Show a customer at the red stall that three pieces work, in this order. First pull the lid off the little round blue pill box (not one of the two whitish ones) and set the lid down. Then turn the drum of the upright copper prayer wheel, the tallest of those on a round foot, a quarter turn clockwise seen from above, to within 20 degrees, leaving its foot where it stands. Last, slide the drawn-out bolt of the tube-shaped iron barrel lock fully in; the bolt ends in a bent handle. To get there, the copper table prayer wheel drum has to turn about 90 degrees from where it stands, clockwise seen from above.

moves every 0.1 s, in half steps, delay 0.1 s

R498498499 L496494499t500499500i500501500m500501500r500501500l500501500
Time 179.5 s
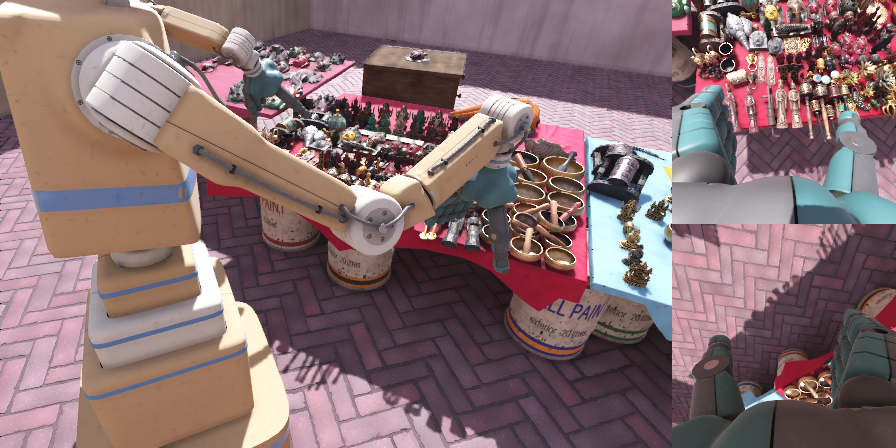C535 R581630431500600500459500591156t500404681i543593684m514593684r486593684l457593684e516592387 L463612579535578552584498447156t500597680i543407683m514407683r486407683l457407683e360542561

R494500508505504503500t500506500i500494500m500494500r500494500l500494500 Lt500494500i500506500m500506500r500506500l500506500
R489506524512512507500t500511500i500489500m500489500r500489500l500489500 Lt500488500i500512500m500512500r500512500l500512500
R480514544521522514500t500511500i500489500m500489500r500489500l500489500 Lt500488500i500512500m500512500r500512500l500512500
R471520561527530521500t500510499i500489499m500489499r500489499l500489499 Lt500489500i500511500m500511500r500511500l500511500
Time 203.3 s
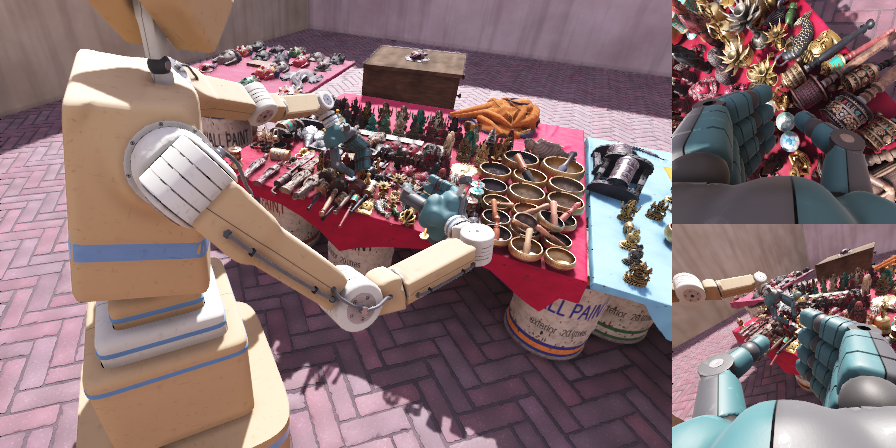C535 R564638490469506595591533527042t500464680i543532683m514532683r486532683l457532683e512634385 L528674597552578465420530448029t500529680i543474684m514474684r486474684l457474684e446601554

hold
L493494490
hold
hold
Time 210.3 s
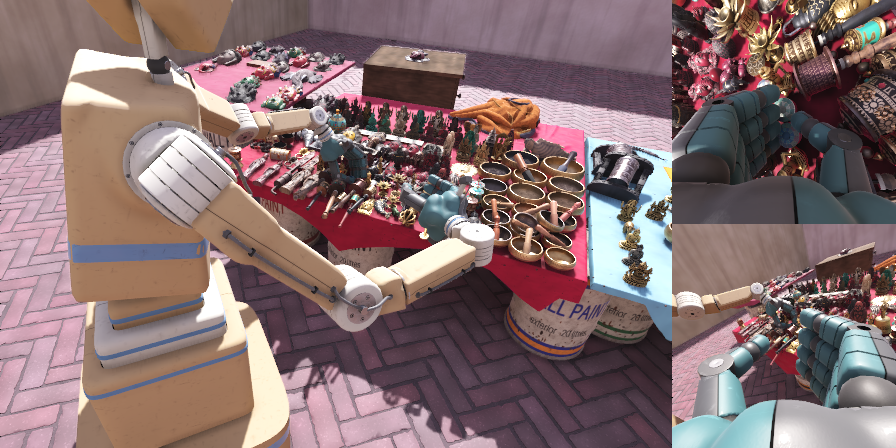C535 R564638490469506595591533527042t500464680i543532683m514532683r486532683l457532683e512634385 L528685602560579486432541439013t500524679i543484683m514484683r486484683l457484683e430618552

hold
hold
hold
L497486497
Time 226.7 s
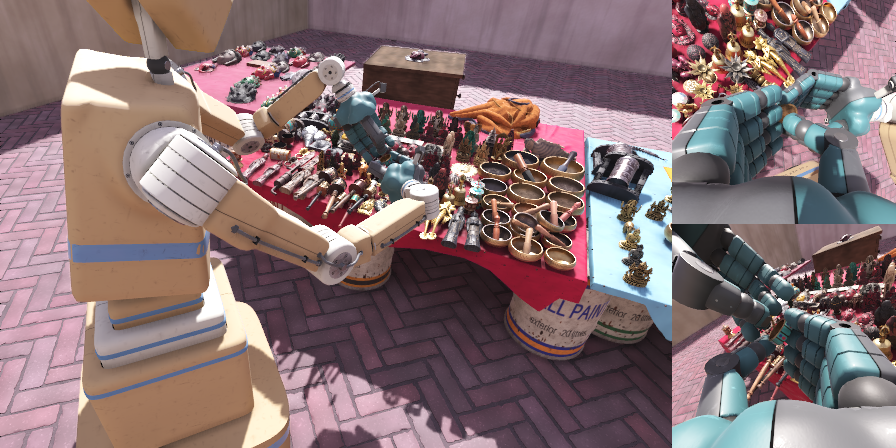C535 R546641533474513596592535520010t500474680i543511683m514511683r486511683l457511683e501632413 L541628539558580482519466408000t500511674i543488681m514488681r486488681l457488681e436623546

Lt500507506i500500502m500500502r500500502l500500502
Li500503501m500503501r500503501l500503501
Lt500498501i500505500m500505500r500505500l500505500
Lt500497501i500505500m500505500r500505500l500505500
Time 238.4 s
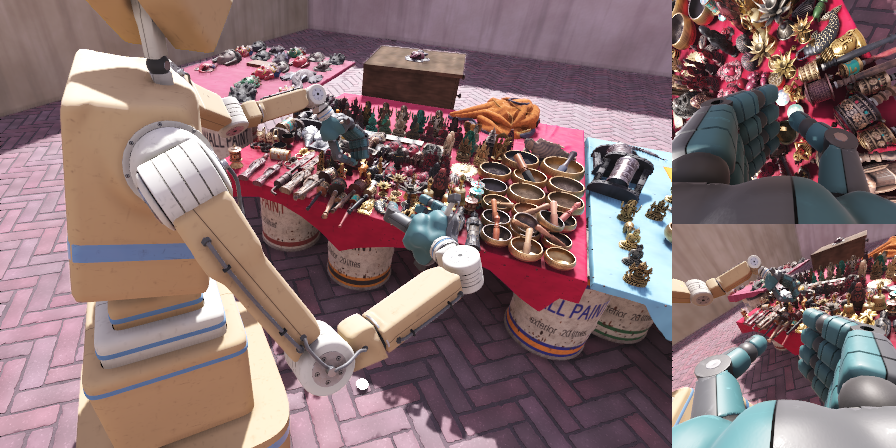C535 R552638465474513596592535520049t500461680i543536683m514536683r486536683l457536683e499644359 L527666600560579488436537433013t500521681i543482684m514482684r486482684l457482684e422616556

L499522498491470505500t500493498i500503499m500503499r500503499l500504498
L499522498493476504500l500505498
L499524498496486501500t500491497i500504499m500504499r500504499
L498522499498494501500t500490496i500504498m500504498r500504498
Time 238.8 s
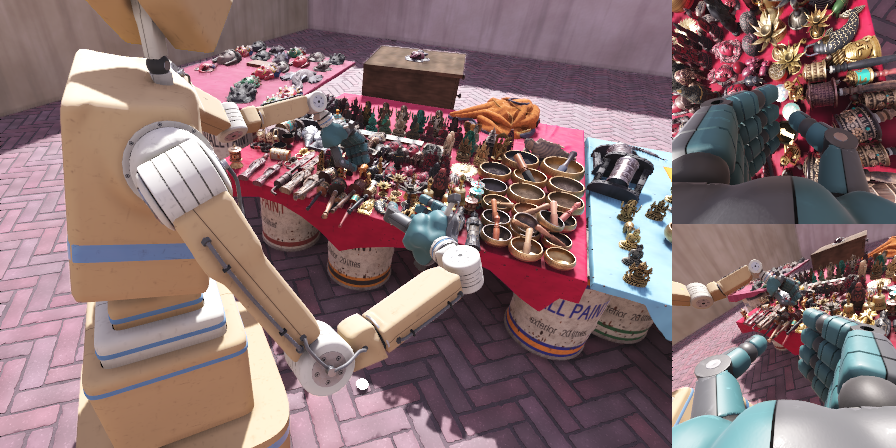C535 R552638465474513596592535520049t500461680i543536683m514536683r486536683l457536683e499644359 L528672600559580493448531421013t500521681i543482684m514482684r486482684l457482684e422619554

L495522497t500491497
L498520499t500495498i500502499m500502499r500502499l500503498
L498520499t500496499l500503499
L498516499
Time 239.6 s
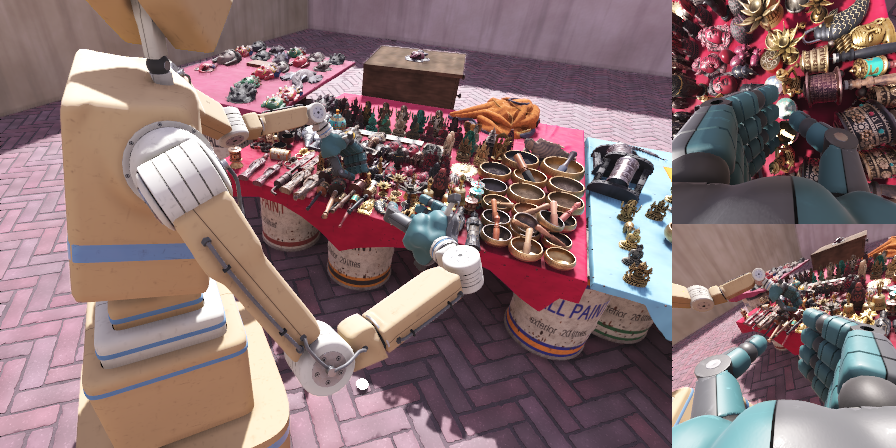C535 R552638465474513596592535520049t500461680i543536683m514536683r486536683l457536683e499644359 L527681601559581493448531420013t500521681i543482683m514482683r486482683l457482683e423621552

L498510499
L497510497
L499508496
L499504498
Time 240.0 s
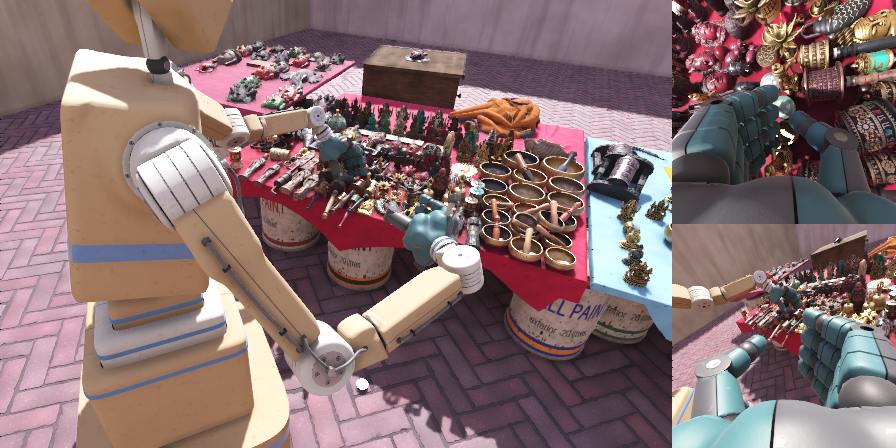C535 R552638465474513596592535520049t500461680i543536683m514536683r486536683l457536683e499644359 L526684601559581493448531420013t500521681i543482683m514482683r486482683l457482683e424622551

hold
L498498499t500493498
Lt500492497i500503499m500503499r500503499l500504498
Lt500491497
Lt500490497i500504499m500504499r500504499l500505498
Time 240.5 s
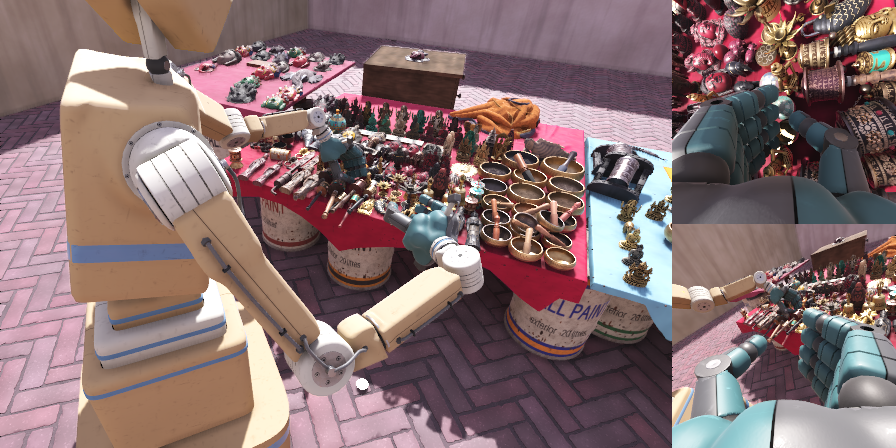C535 R552638465474513596592535520049t500461680i543536683m514536683r486536683l457536683e499644359 L527684601559581493448531420013t500521681i543482683m514482683r486482683l457482683e424622551

Lt500493497i500503499m500503499r500503499l500504498
Lt500498500i500501500m500501500r500501500l500501500
Lt500501500i500499500m500499500r500499500l500499500
Lt500502500i500498500m500498500r500498500l500498500
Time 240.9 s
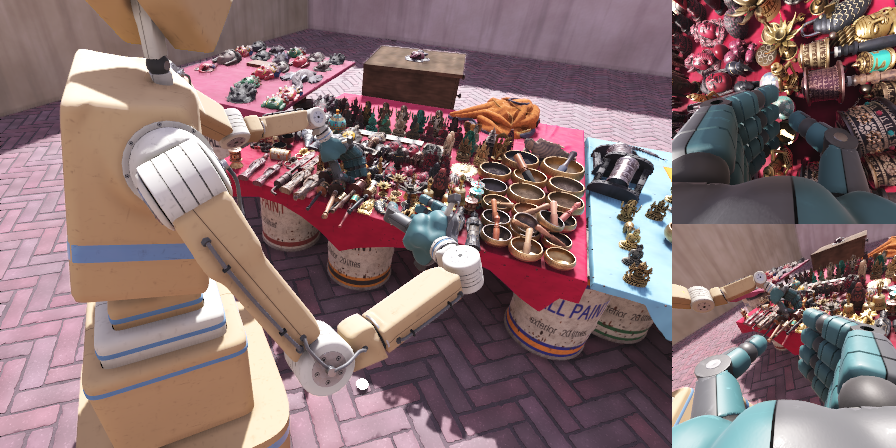C535 R552638465474513596592535520049t500461680i543536683m514536683r486536683l457536683e499644359 L527684601559581493448531420013t500521681i543482683m514482683r486482683l457482683e424622551

Lt500502500i500497500m500497500r500497500l500497500
Lt500502500i500497500m500497500r500497500l500497500
Lt500504499i500497500m500497500r500497500l500496500
Ll500496500
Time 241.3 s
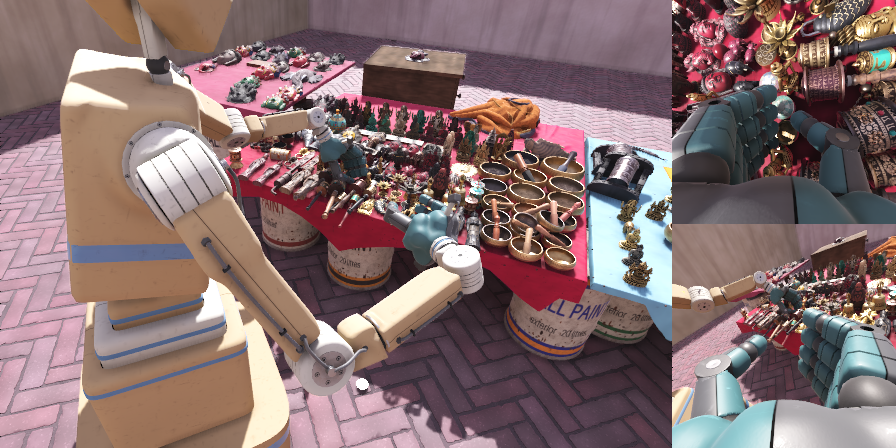C535 R552638465474513596592535520049t500461680i543536683m514536683r486536683l457536683e499644359 L527684601559581493448531420018t500524681i543479683m514479683r486479683l457479683e424622551

Lt500504499l500496500
hold
Lt500503500l500497500
Lt500502500l500497500
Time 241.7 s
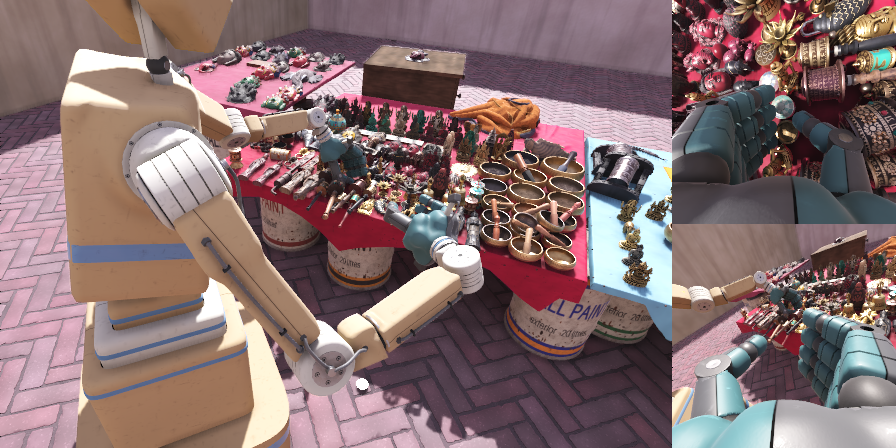C535 R552638465474513596592535520049t500461680i543536683m514536683r486536683l457536683e499644359 L526685601559581493448531420024t500527680i543477683m514477683r486477683l457477683e424622551

hold
Ll500497500
hold
Lt500500501l500498500
L499488498l500499500
L499480496
L499474498t500499500l500501500
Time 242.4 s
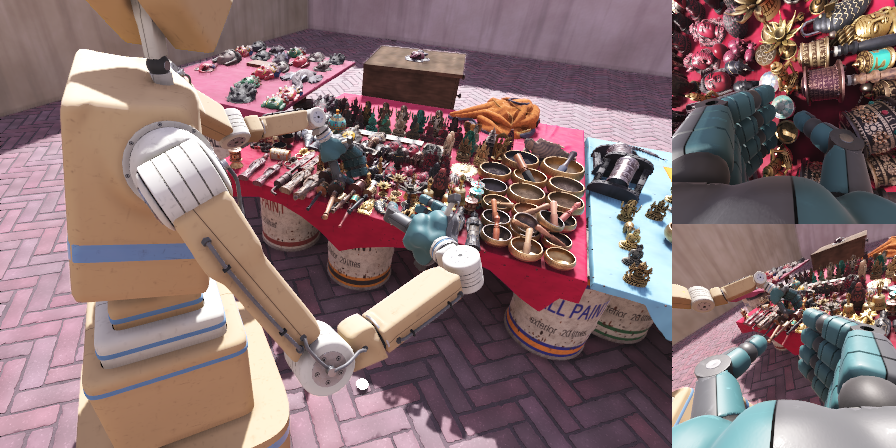C535 R552638465474513596592535520049t500461680i543536683m514536683r486536683l457536683e499644359 L527684601559581493448531420025t500528681i543477683m514477683r486477683l457477683e424622552

L499474498l500500501
L503468497t500498499l500499500
L503462495i500499500m500499500r500499500l500499500
L501456496
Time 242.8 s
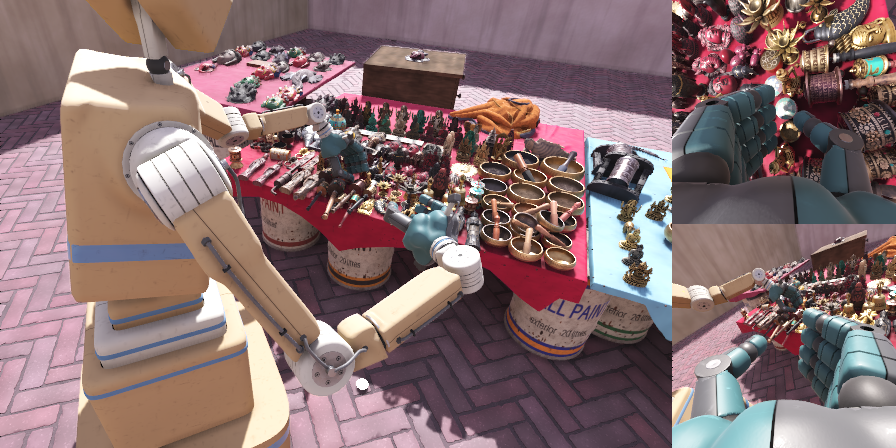C535 R552638465474513596592535520049t500461680i543536683m514536683r486536683l457536683e499644359 L527678601559581493448531420024t500528681i543477683m514477683r486477683l457477683e422620553

L498452494
L498444492
L498440492
L496448493
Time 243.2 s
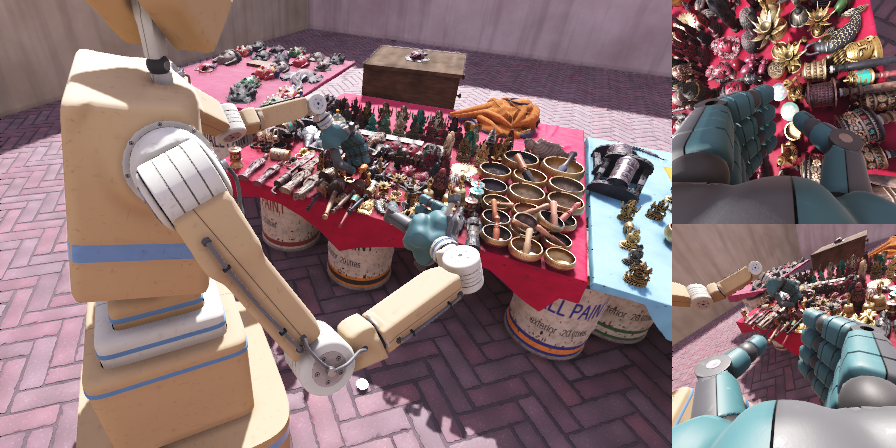C535 R552638465474513596592535520049t500461680i543536683m514536683r486536683l457536683e499644359 L527668600559581493448531420024t500527680i543476683m514476683r486476683l457476683e419618556

L496462493
L496480495
hold
L499496498
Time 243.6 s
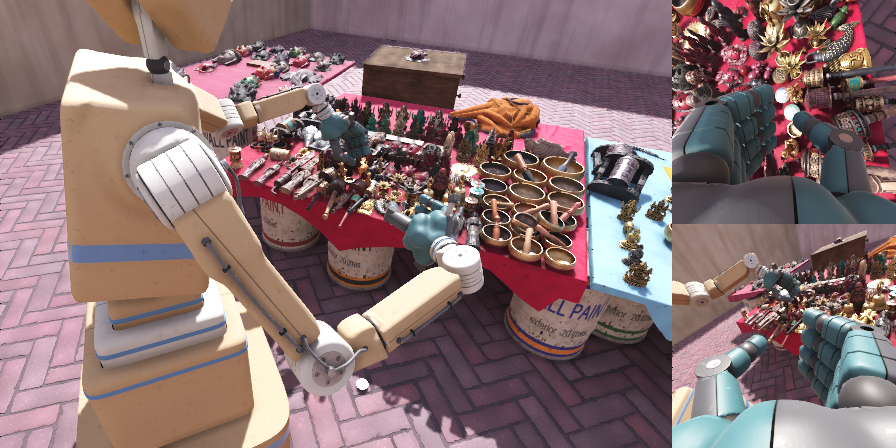C535 R552638465474513596592535520049t500461680i543536683m514536683r486536683l457536683e499644359 L526662599559581493448531420024t500527680i543476683m514476683r486476683l457476683e418616557

hold
hold
hold
L487492485509496503500t500506500i500494500m500494500r500494500l500494500
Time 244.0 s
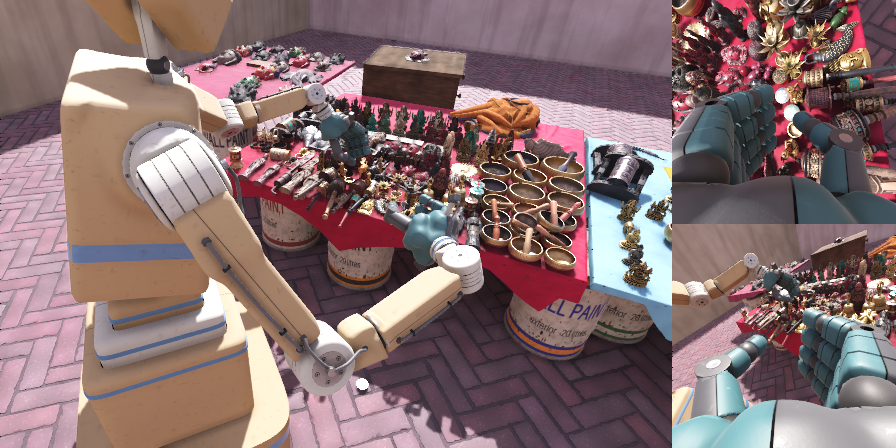C535 R552638465474513596592535520049t500461680i543536683m514536683r486536683l457536683e499644359 L526662599559581493448531420024t500527680i543476683m514476683r486476683l457476683e418616557

L474490470519492509500t500511500i500489500m500489500r500489500l500489500
L464488459527490513500t500517500i500484500m500484500r500484500l500484500
L463488455532488515500t500519500i500482500m500482500r500482500l500482500
L462488451534486517500t500521500i500481500m500481500r500481500l500481500
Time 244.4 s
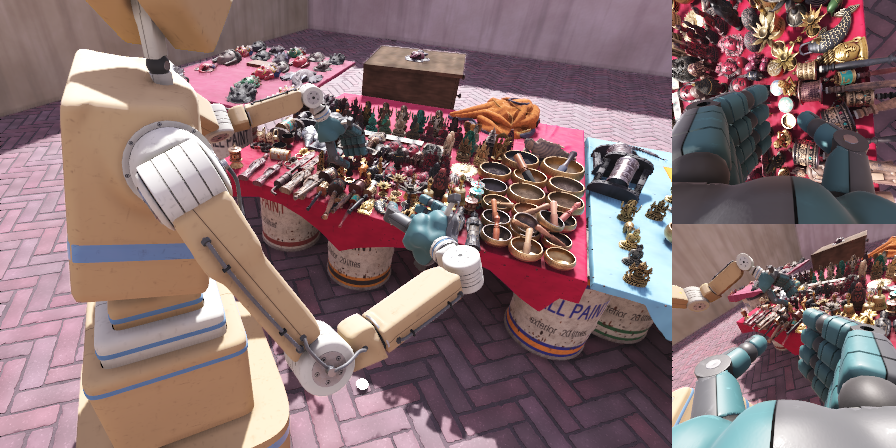C535 R552638465474513596592535520049t500461680i543536683m514536683r486536683l457536683e499644359 L520661592552585513451541423051t500539681i543462684m514462684r486462684l457462684e409622554

L459488450534486517500t500517500i500485500m500485500r500485500l500485500
L460488452534488517500
L461490455532488515500
L467492462526488515500
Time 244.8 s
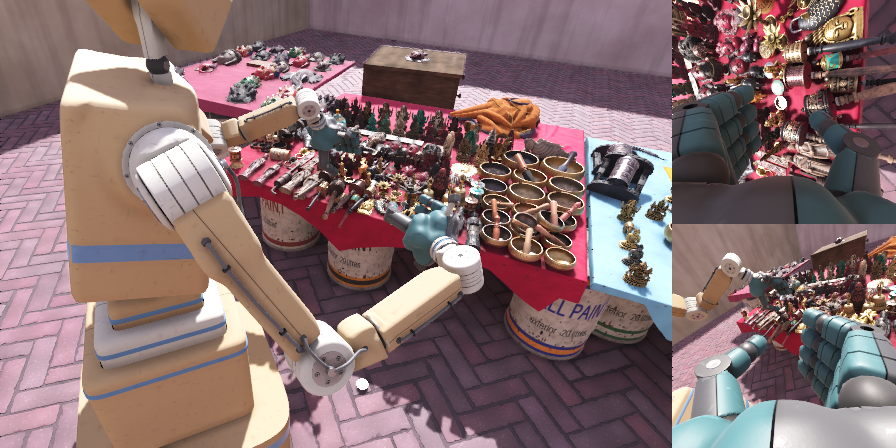C535 R552638465474513596592535520049t500461680i543536683m514536683r486536683l457536683e499644360 L511659582540583539453555431080t500554681i543448684m514448684r486448684l457448684e407633545

L477494472518492511500
L488496483511496507500
hold
Lt500501500
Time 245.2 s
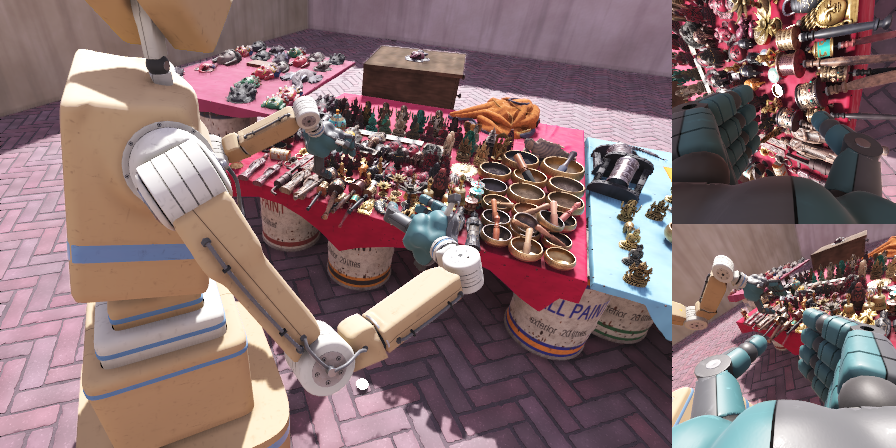C535 R552638465474513596592535520049t500461680i543536683m514536683r486536683l457536683e499644360 L508658578534581548453559434082t500555681i543447684m514447684r486447684l457447684e410639538

hold
L498496499
hold
L497506497
L498524494
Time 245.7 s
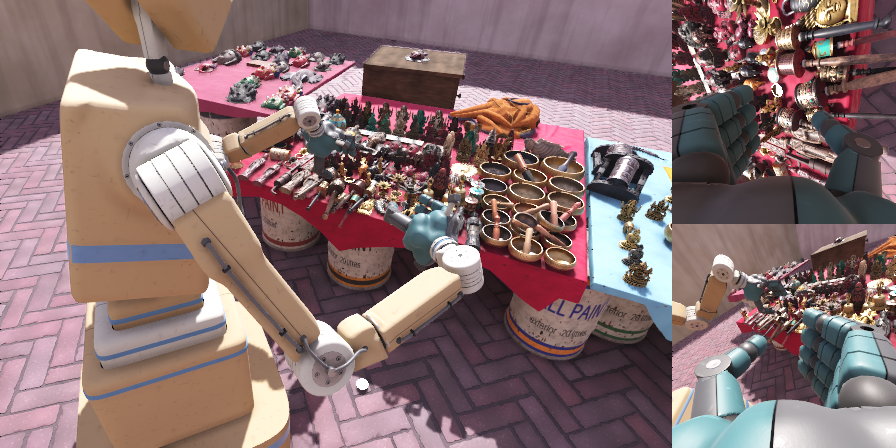C535 R552638465474513596592535520049t500461680i543536683m514536683r486536683l457536683e499644360 L508659578534581548453559434082t500556681i543447684m514447684r486447684l457447684e410639538

L497538490
L497542490
L497540490
L498532494
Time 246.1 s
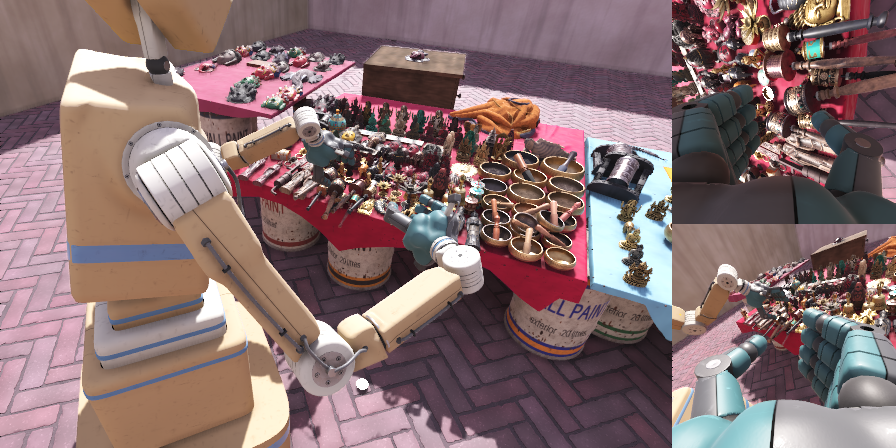C535 R552638465474513596592535520049t500461680i543536683m514536683r486536683l457536683e499644360 L508668577534581548453558434082t500556681i543447684m514447684r486447684l457447684e408644532

L499524498
L500522500
L502516506
L505506511
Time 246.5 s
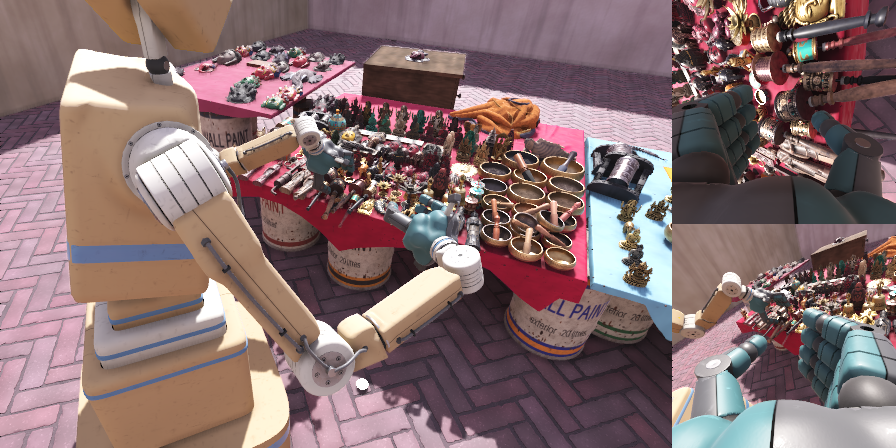C535 R552638465474513596592535520049t500461680i543536683m514536683r486536683l457536683e499644360 L508674577534581548453559434082t500556681i543447684m514447684r486447684l457447684e408646529

L509498516
L509496516
L509496516
L509496516
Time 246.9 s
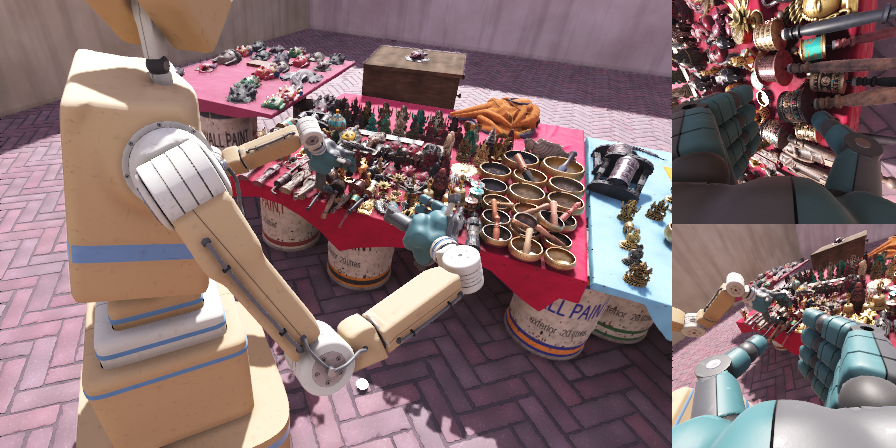C535 R552638465474513596592535520049t500461680i543536683m514536683r486536683l457536683e499644360 L510674581534581548453558434082t500556681i543447684m514447684r486447684l457447684e410644531

L509496516
L509496516
L506494513t500501500
L502490506
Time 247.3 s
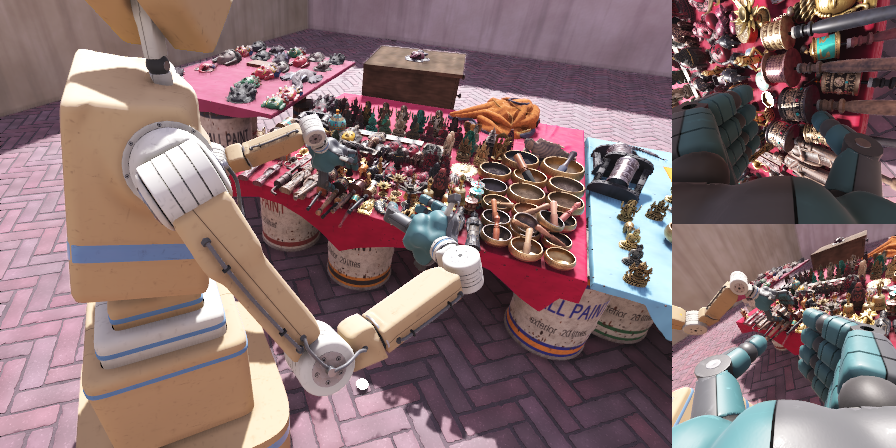C535 R552638465474513596592535520049t500461680i543536683m514536683r486536683l457536683e499644360 L512674584534581548453558434083t500556681i543447684m514447684r486447684l457447684e412642533

L497478497
L492460488
L489446485
L489438485
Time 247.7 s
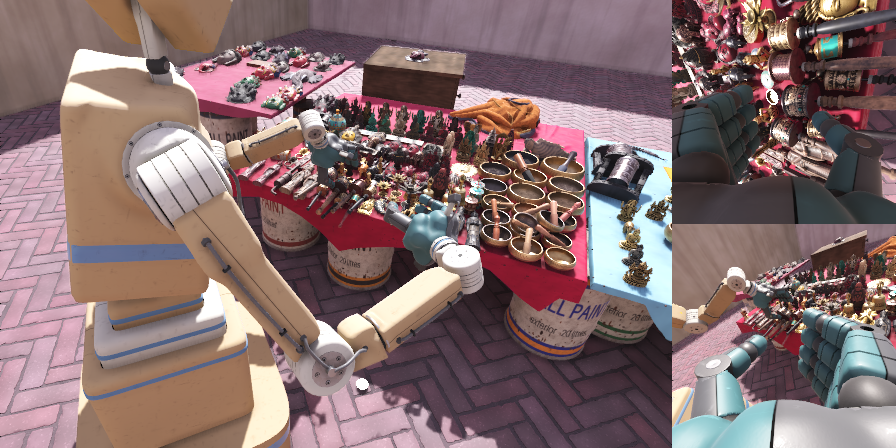C535 R552638465474513596592535520049t500461680i543536683m514536683r486536683l457536683e499644360 L511668582534581548453559434083t500556681i543447684m514447684r486447684l457447684e411641535

L491438486
L494448487
L495466491
L497482497
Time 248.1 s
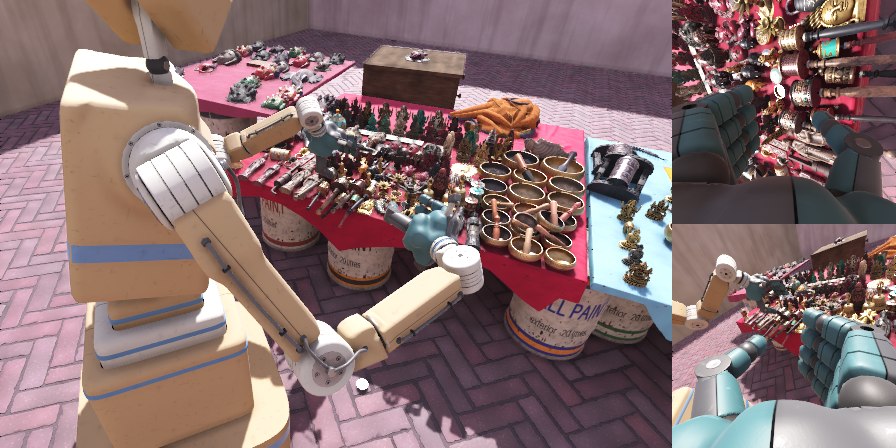C535 R552638465474513596592535520049t500461680i543536683m514536683r486536683l457536683e499644360 L509658580534581548453559434083t500556681i543447684m514447684r486447684l457447684e411638539

hold
hold
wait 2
L492496480498508501500t500497500i500503500m500503500r500503500l500503500
L483494459494518500500t500492500i500508500m500508500r500508500l500508500
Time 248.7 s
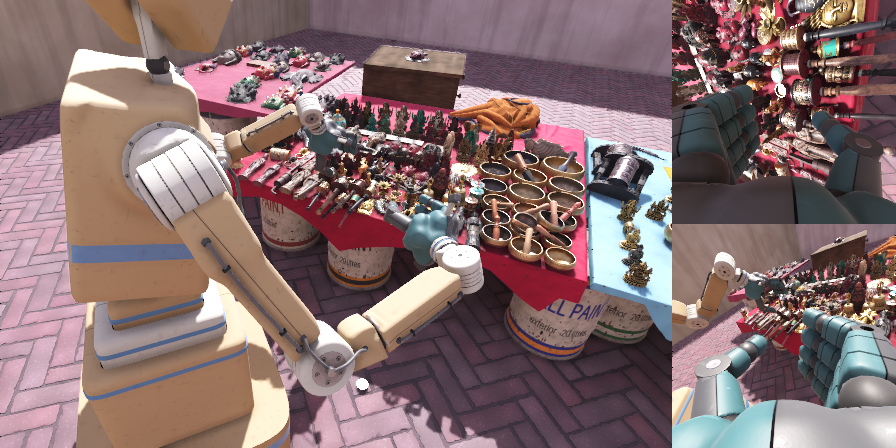C535 R552638465474513596592535520049t500461680i543536683m514536683r486536683l457536683e499644360 L509657580534581548453559434083t500556681i543447684m514447684r486447684l457447684e411638540

L472494435489530499500t500488500i500512500m500512500r500512500l500512500
L463494419485538500500t500488500i500512500m500512500r500512500l500512500
L459494408484544501500t500488500i500512500m500512500r500512500l500512500
L460494403484546501500t500488500i500512500m500512500r500512500l500512500
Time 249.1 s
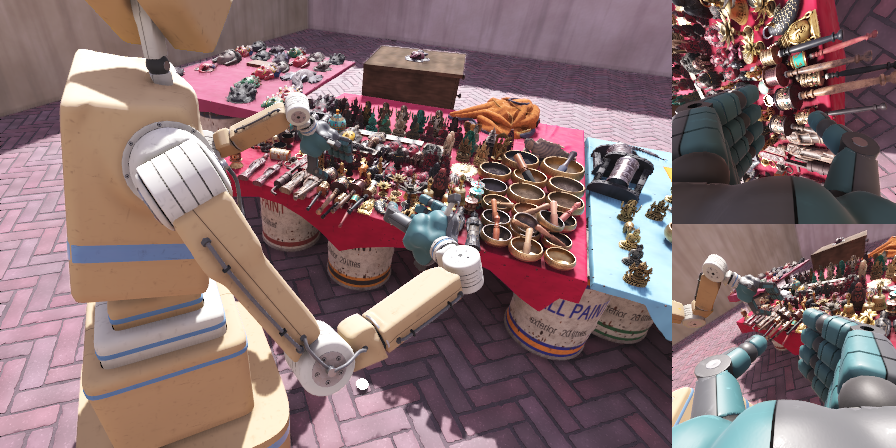C535 R552638465474513596592535520049t500461680i543536683m514536683r486536683l457536683e499644360 L503657565543584532438554443062t500547681i543459684m514459684r486459684l457459684e397634544

L464498402482546501500t500489500i500505500m500505500r500505500l500505500
L468502403482546501500t500494500i500505500m500505500r500505500l500505500
L475508405482548501500t500498500i500501500m500501500r500501500l500501500
L481514405482548501500t500497499i500503500m500503500r500503500l500503500
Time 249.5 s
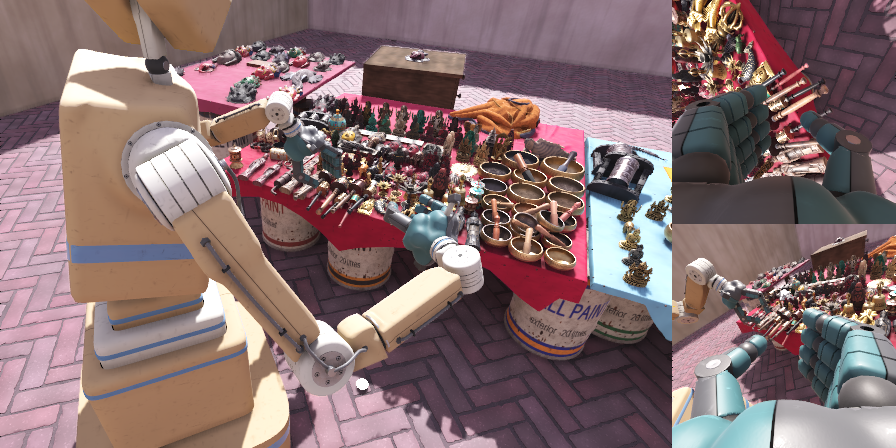C535 R552638465474513596592535520049t500461680i543536683m514536683r486536683l457536683e499644360 L496658544549587507421547461044t500537681i543467684m514467684r486467684l457467684e386629546

L488520407480548502500t500497500i500501500m500501500r500501500l500501500
L495526409479548500500t500496499i500502500m500502500r500502500l500502500
L502532411481548500500t500498500i500501500m500501500r500501500l500501500
L509538412482548501500
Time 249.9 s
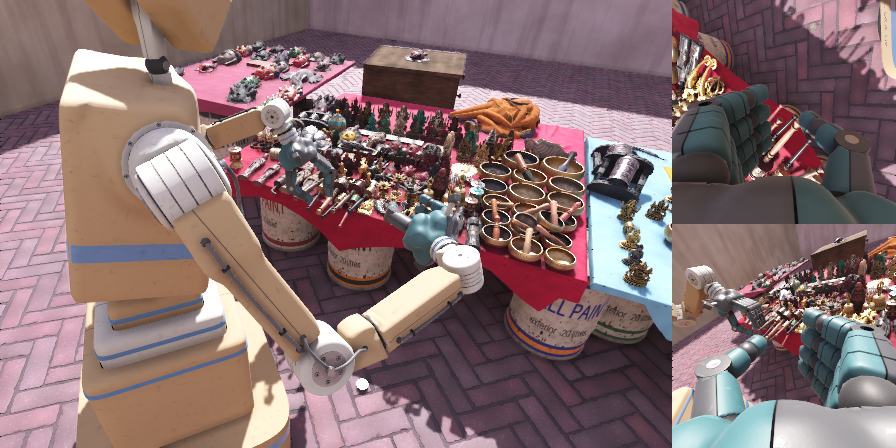C535 R552638465474513596592535520049t500461680i543536683m514536683r486536683l457536683e499644360 L494663524546586478411543485040t500535680i543469684m514469684r486469684l457469684e387637539

L513540412482546501500
L515542414484546501500i500499500m500499500r500499500l500499500
L517548413484544501500
L519550413485540500500
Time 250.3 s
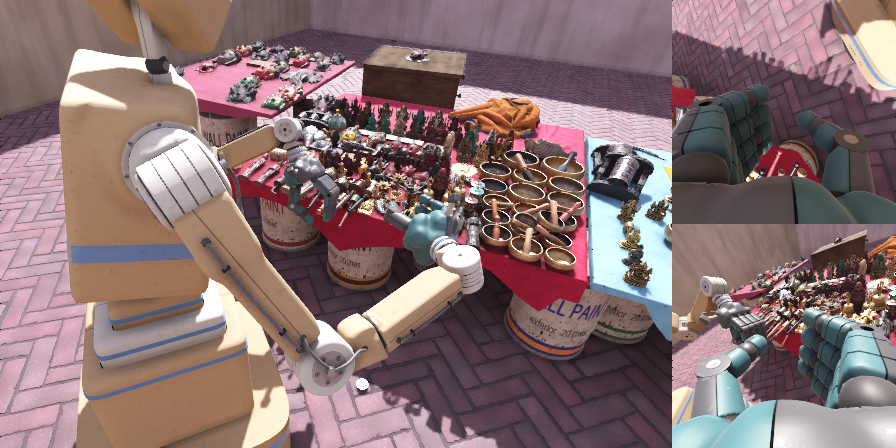C535 R552638465474513596592535520049t500461680i543536683m514536683r486536683l457536683e499644360 L497673505533582454410542512039t500535680i543469684m514469684r486469684l457469684e401650522

L520554416488534502500
L521558418492528500500
L524564422494520500500
L525566425496514499500
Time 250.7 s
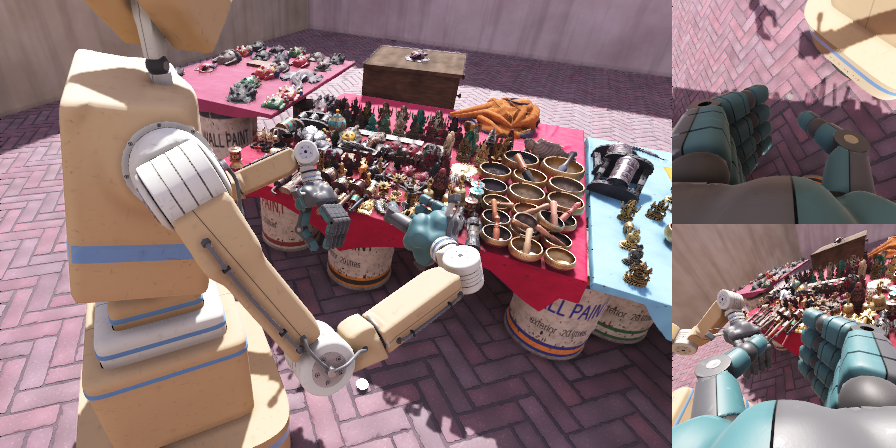C535 R552638465474513596592535520049t500461680i543536683m514536683r486536683l457536683e499644360 L502686487519578440415544529040t500535680i543468684m514468684r486468684l457468684e413656502

R498496501 L525570430498508501500
L526572434
L528572435
L529572437
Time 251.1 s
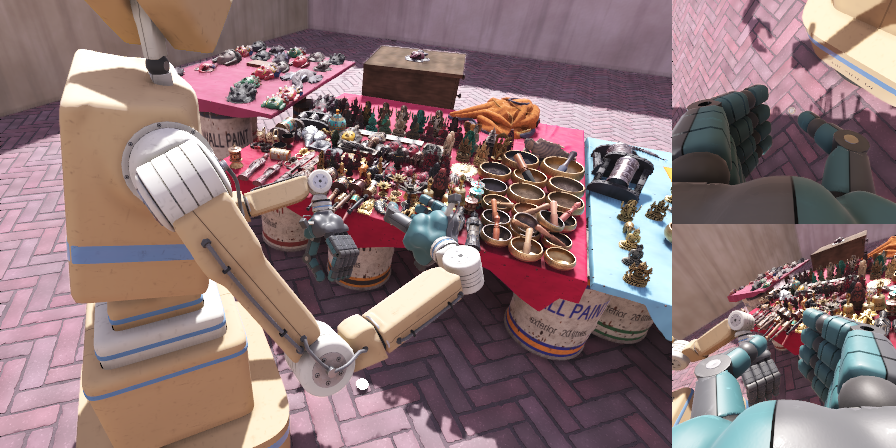C535 R553638465474513596592535520049t500461680i543536683m514536683r486536683l457536683e499644360 L508702471515577438416543533040t500535680i543468684m514468684r486468684l457468684e419657486

L527570439
L525564446
L519548459
L511530474
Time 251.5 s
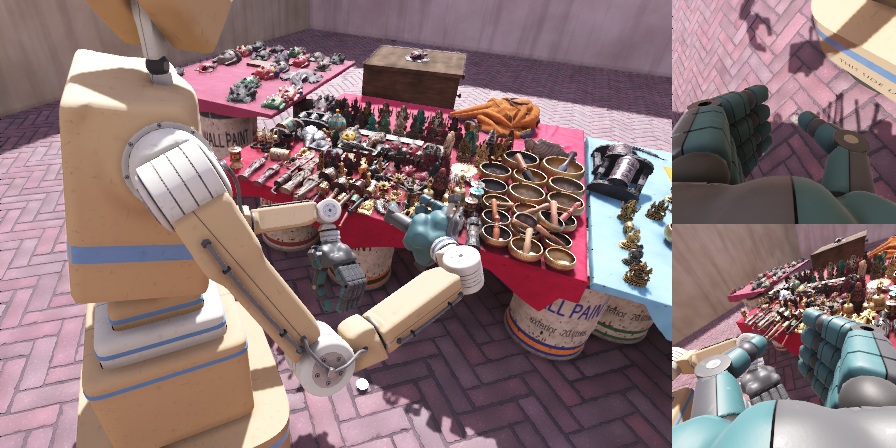C535 R553638465474513596592535520049t500461680i543536683m514536683r486536683l457536683e499644360 L514718458515577438416543534040t500535680i543468684m514468684r486468684l457468684e425656477

L505512488
L502502499499500498500
hold
hold
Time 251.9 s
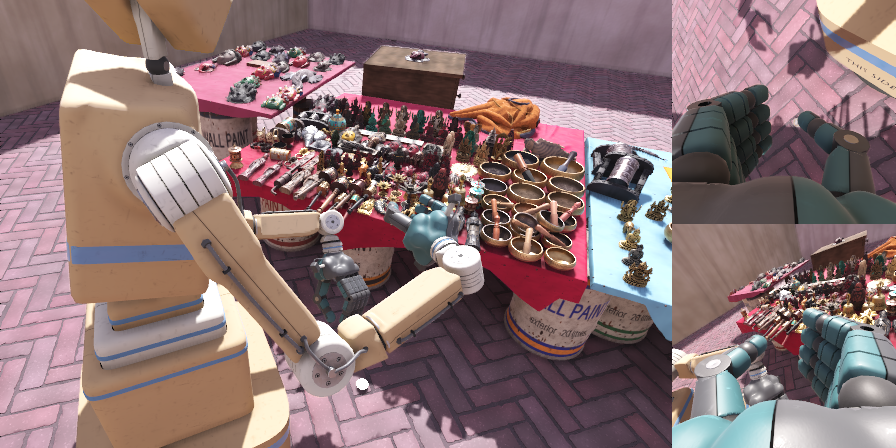C535 R552638465474513596592535520049t500461680i543536683m514536683r486536683l457536683e499644360 L515721456515577438417544533040t500535680i543468684m514468684r486468684l457468684e425656476

L498496501
hold
L498498501
L499498502
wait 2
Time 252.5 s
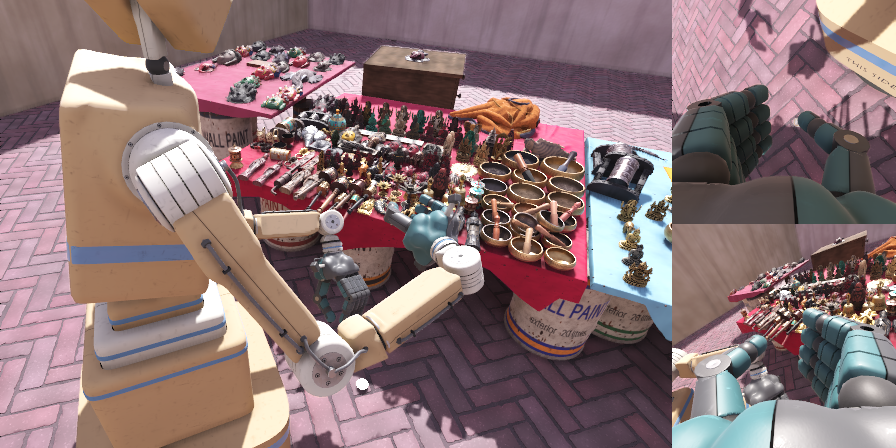C535 R553638465474513596592535520049t500461680i543536683m514536683r486536683l457536683e499644360 L515721456515577438417544533040t500535680i543468684m514468684r486468684l457468684e425656477

hold
R498502501 L498502499
R498518501e505520503 L498518499e505518503
R498538499498500501500e506540500 L496536499e505540503
R498546501e508550498 L496544499e503550503
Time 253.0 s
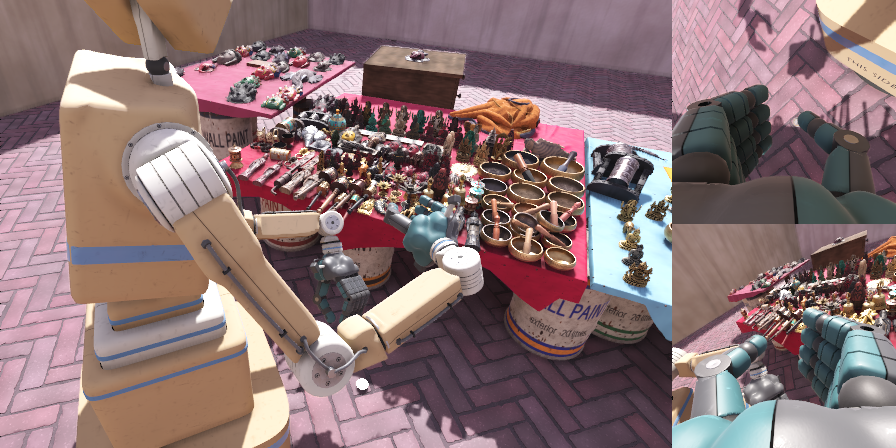C535 R552641465474513596592535520049t500461680i543536683m514536683r486536683l457536683e499648359 L515724456515577438417544533040t500535680i543468684m514468684r486468684l457468684e425660477

R498532501e510544499 L500534500e505546503
R496518501e508532500 L502520501e507534504
R498502501502500499500 L502504501
R498492501 L502494501
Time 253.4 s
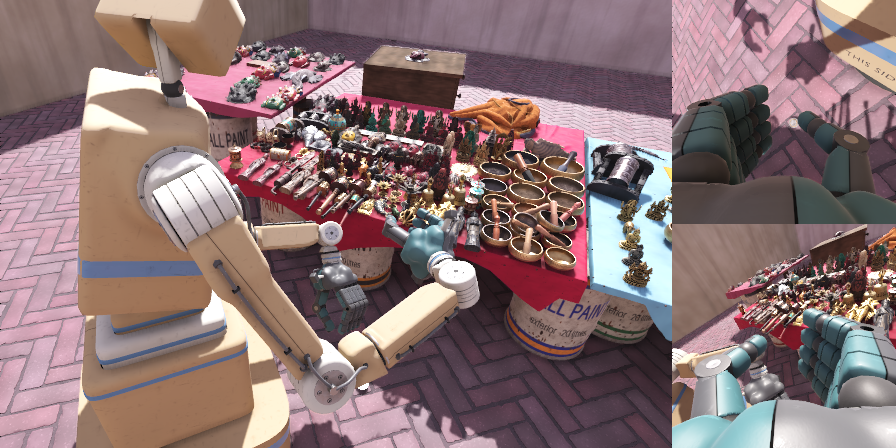C535 R552649465474513596591535520049t500461680i543536683m514536683r486536683l457536683e500655358 L515732456515577438416544533040t500535680i543468684m514468684r486468684l457468684e425667476

hold
L498500501
hold
L500500500t500499500i500501500m500501500r500501500l500501500
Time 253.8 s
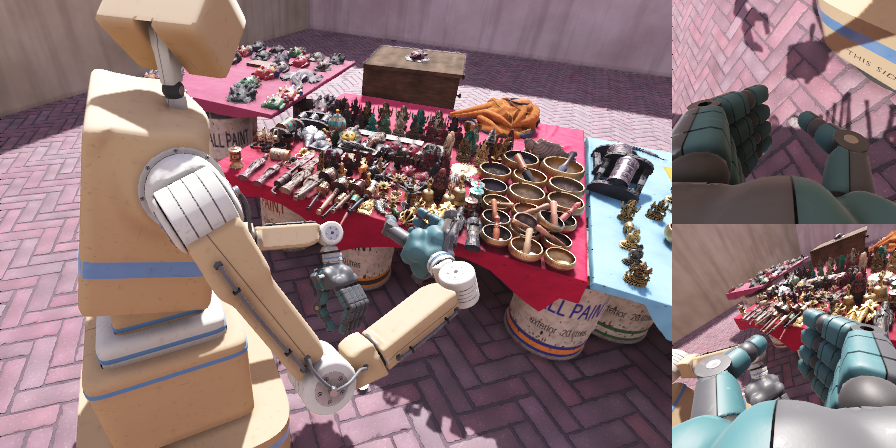C535 R552648465474513596591535520049t500461680i543536683m514536683r486536683l457536683e500655358 L515731456515577438417544533040t500535680i543468684m514468684r486468684l457468684e425667477

L508508500t500496499i500502499m500502499r500502499l500502499
L521518500t500499500i500501500m500501500r500501500l500501500
L534528500
L540532502
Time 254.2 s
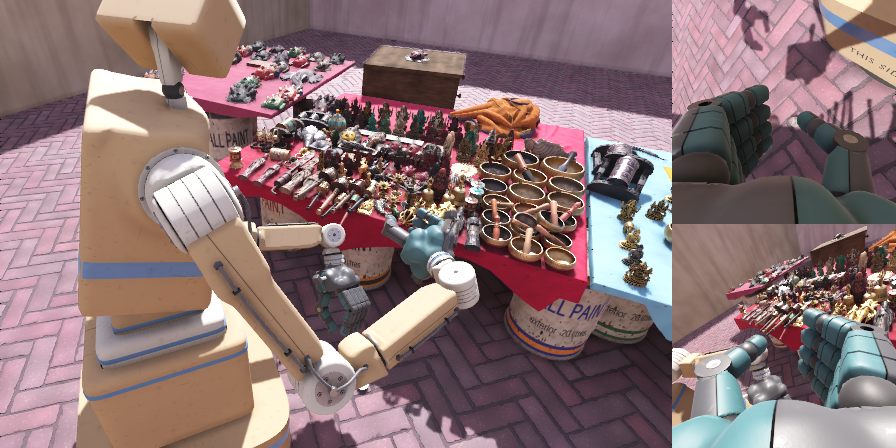C535 R552648465474513596591535520049t500461680i543536683m514536683r486536683l457536683e500655358 L518734456515577437417544533038t500533680i543469683m514469683r486469683l457469683e430666479

L540534502502498499500
L539532503
L530526501
L520516502
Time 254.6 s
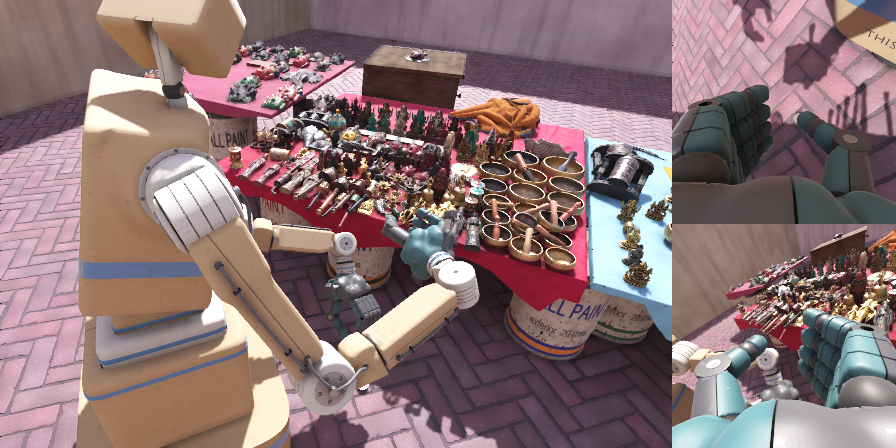C535 R552648465474513596591535520049t500461680i543536683m514536683r486536683l457536683e500655358 L527742457515577438416543533038t500533680i543469684m514469684r486469684l457469684e441662484

L508504500
hold
hold
hold
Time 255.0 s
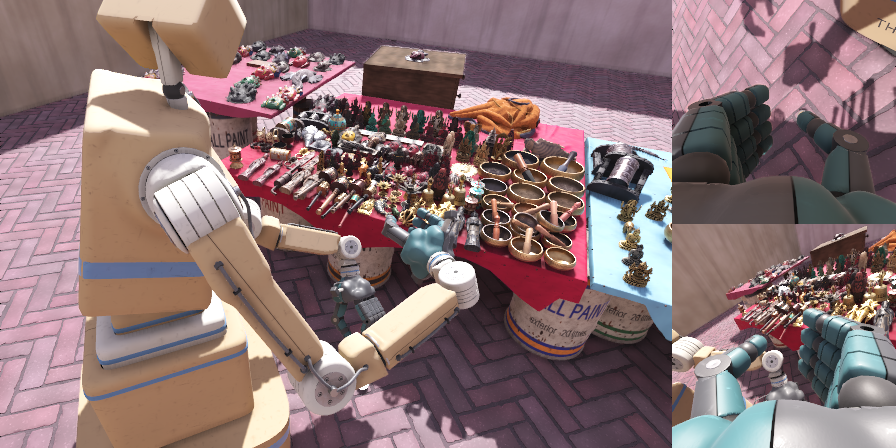C535 R552648465474513596591535520049t500461680i543536683m514536683r486536683l457536683e500655358 L529744457516577438416544533038t500533680i543469684m514469684r486469684l457469684e443661485

R498498501 L498498501
R498508501e504510505 L498508499e507508504
R498524501e505526503 L496522499e506526505
R498540501e507540502 L493538498e503542503
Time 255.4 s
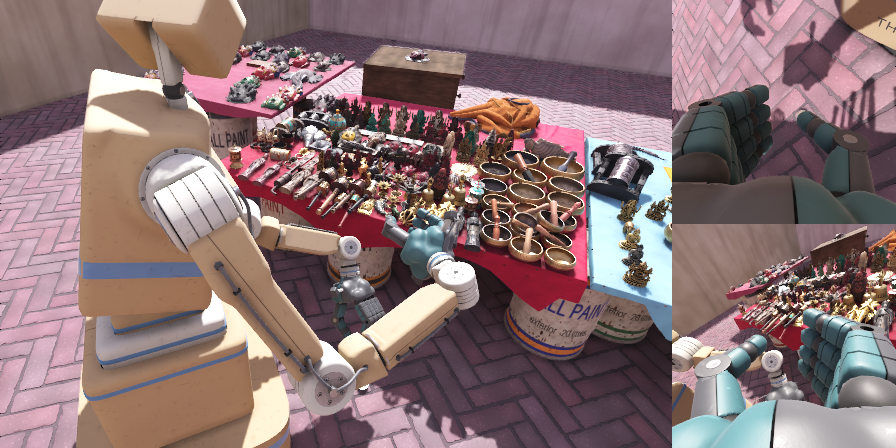C535 R552650465474513596591535520049t500461680i543536683m514536683r486536683l457536683e500658358 L529746457516577438416544533038t500533680i543469684m514469684r486469684l457469684e442664484

R498546501500500500500e507546502 L496546499498500501500e508544506
R498552501e505548503 L498552499e511544507
R498546501500500500500e506546500 L498546501e507546504
R498536501e508544500 L498536501e502548501
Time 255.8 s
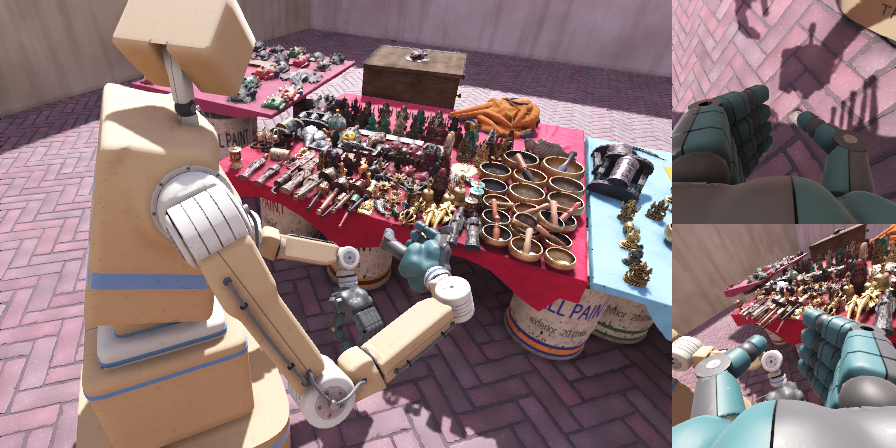C535 R552662465474513596591536519049t500461680i543536683m514536683r486536683l457536683e501668357 L528757456515577437416543533038t500533680i543469684m514469684r486469684l457469684e443674485

R498534501e510544499 L498534501e502548501
R498538501e508544500 L498538499e504548501
R498536501e510544497 L500536500e504546501
R498536501e510544497 L500536500e505548503
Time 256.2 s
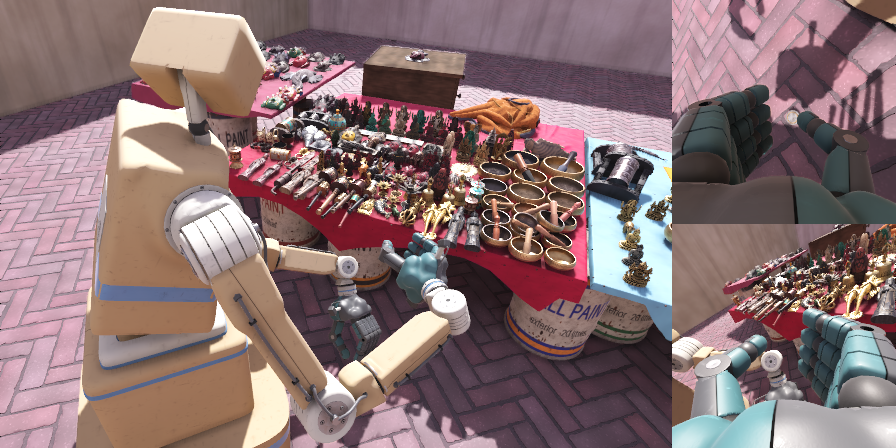C535 R552670465474513596591536520049t500461680i543536683m514536683r486536683l457536683e502677355 L528766456515577438416543533038t500533680i543469684m514469684r486469684l457469684e442685484

R498534501e511544496 L501534502e503548503
R498530501e511542496 L502532501e502548501
R498522501e515540493 L505522503501500498500e500548500
Re513526496 L505508503e502534499
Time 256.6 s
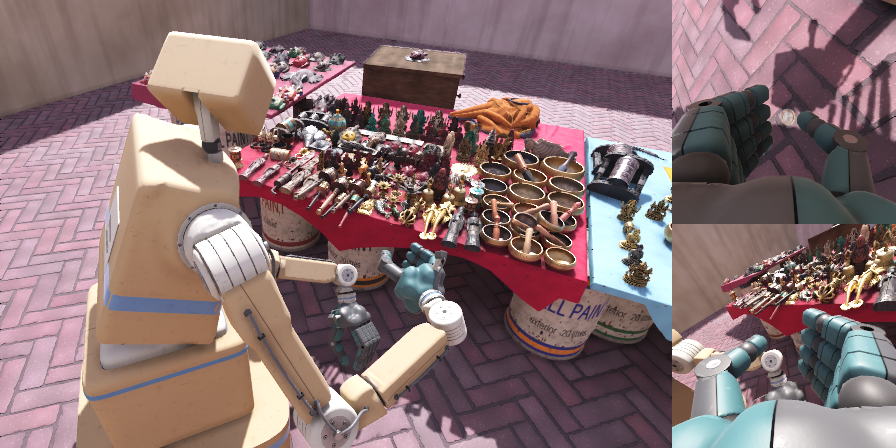C535 R552678465474513596591536519049t500461680i543536683m514536683r486536683l457536683e504686353 L528774457515577438416543533038t500533680i543469684m514469684r486469684l457469684e441696484

R498496501501500498500
R498492501 L502494499
hold
L498500499
